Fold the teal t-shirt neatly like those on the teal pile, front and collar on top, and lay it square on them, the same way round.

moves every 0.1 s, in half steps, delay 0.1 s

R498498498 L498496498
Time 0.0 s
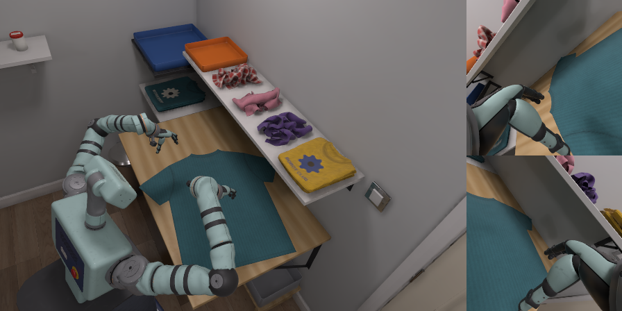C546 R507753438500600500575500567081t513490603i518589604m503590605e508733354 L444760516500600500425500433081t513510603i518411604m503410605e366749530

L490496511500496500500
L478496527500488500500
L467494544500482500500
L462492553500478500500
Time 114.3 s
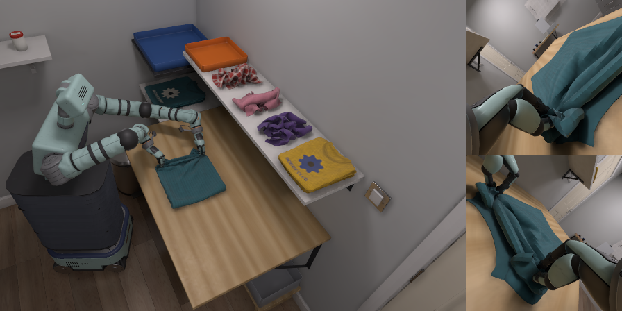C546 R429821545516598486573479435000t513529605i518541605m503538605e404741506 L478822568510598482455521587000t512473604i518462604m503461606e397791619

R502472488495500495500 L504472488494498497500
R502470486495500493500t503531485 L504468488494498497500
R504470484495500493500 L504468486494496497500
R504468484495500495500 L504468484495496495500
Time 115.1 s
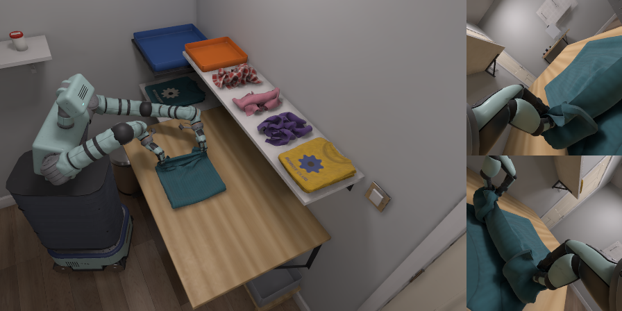C546 R431809539524595480572469438000t513529605i518541605m503538605e401731504 L482809562516595473452532582000t512473604i518462604m503461606e398789619

R507464477493502493500 L507464479491496495500
R509462477491502491500 L508460475489494492500
R510460473491502491500 L508458473489494492500
R510456471491502491500 L508458471491494493500e508486487
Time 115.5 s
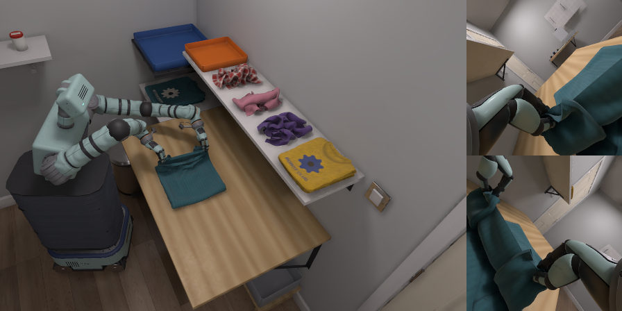C546 R434802534529592474569461439000t513529605i518541605m503538605e398725502 L484802557521592467451540578000t512472604i518462604m503461606e399788617

R511456469491502491500 L511456467489492492500
R513458467492502489500e492480485 L511456467489492490500
R513462467490502488500 L511462467489494490500
R513466466489502490500 L511468467489492492500
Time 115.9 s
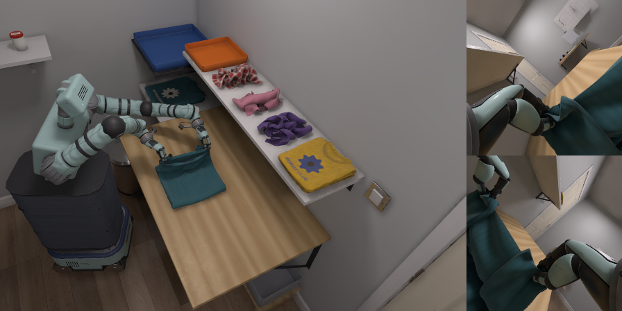C546 R437793527536588468564452441000t513529605i518541605m503538605e395718500 L487793550529588461450548572000t512472604i518462604m503461606e401785615

R513474467491502491500 L511474467487492492500
R511484467492502489500 L511482467489492490500
R513500467493502491500 L511498467493494493500
R515516466 L513514466497496495500
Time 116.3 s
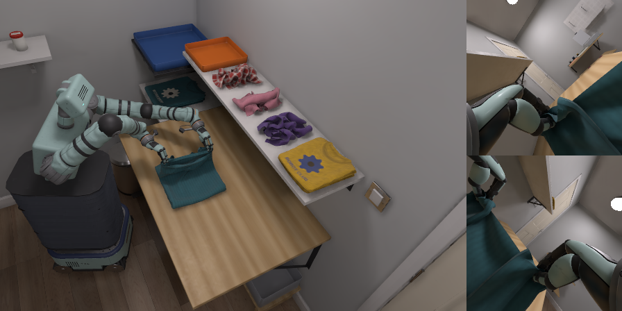C546 R441789519542582461559443444000t513529605i518541605m503538605e394715498 L491789542536582455449557564000t512472604i518462604m503461606e402786609

R515532466498500498500 L513532466498496498500
R513542467 L511542467498496498500
R507546479 L507546479500498500500
R501548490500500502500 L501546490
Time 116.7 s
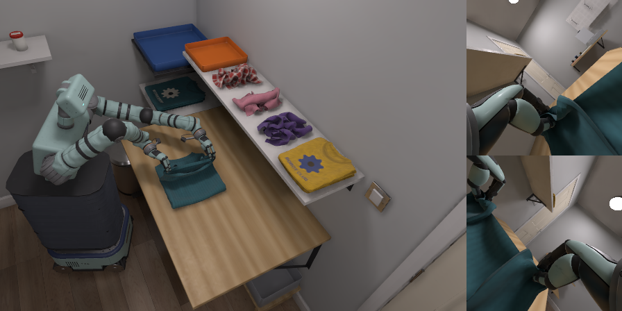C546 R444797512543581460559442444000t513529605i518541605m503538605e397719496 L494797536538581455448558562000t512472604i518462604m503461606e402789603

R499548496503500505500e529546496 L497548495504500503500
R498550498505500505500 L496550499505502505500
R498546498505498505500 L496544497505504505500
R498540500505498505500 L496538501507504505500
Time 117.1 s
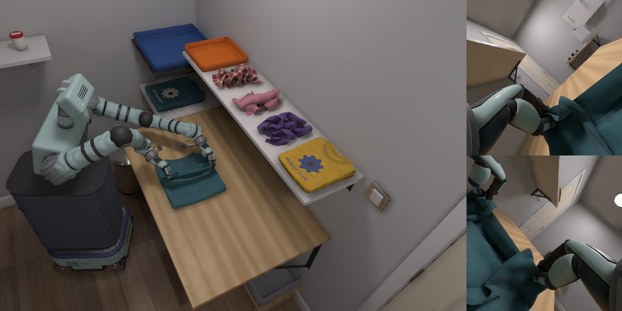C546 R444809512540584462561445443000t513529605i518541605m503538605e403729496 L494810535534584457447555565000t512472604i518462604m503461606e401792598

R492528511505496505500 L490528511508506503500
R486520524505494505500 L484518524506508503500
R478514537505494505500 L480514538505510505500
R475512545505494505500 L475512547505510505500
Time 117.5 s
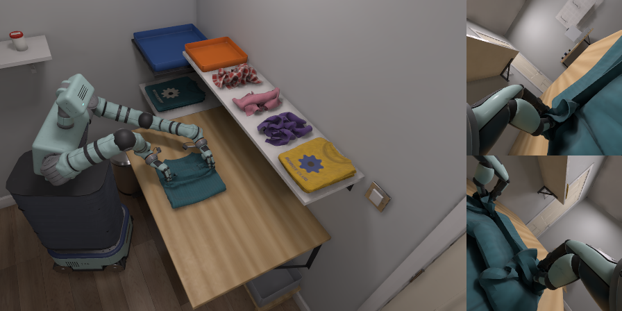C546 R442815517538586467565450443000t513529605i518541605m503538605e404733498 L492816540529587460450550570000t512472604i518462604m503461606e401793600

R475510545503492505500 L473508547506508503500
R478508543503492505500 L475508545506508503500
R478508539503494505500 L478506541504508503500
R479508535503494505500 L478506537504506503500
